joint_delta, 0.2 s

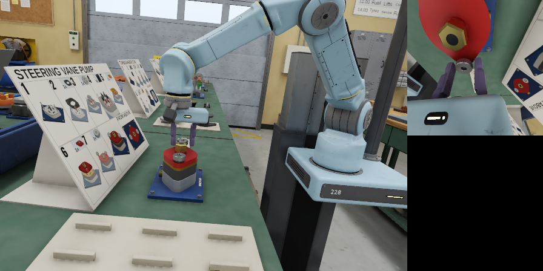R joints 46 46 -42 91 17 67 55, 235 -529 99, 1 1 -100, 12 -99 0, 37. Torso joints 527. Camera 906 -478 312, -96 3 -28, 0 100 9

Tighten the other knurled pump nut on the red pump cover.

R535475580501440469290500
